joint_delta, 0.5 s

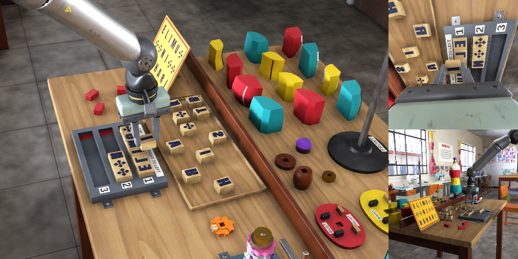R joints -25 30 -13 106 8 42 98, 538 130 860, 7 0 -100, -100 -1 -7, 35. Torso joints 447. Base. Camera 277 -789 1643, 30 73 -62, 94 -34 5

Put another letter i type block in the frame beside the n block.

R404447490620480416593491 B500500500
